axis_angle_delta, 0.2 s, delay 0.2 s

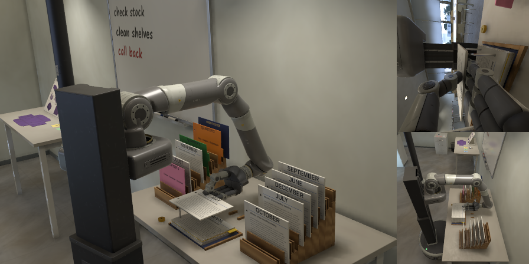R 366 -46 113, -95 23 -19, 18 -4 -98, 0, tips 0 -11 175, 30 11 189, 0 10 189, -30 11 189. Base. Camera -889 -1152 861, 71 64 -28, 66 -75 -6

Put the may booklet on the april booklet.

position: 0.3 -0.2 -0.8; rotation: -0.99 0.09 -0.05 0.1; gripper: 0.1; thumb: 0.0 1.1 -0.5; index: 0.0 -0.4 -0.1; middle: 0.0 -0.8 -0.2; ring: 0.0 -0.6 -0.1
base: 0.0 0.0 0.0
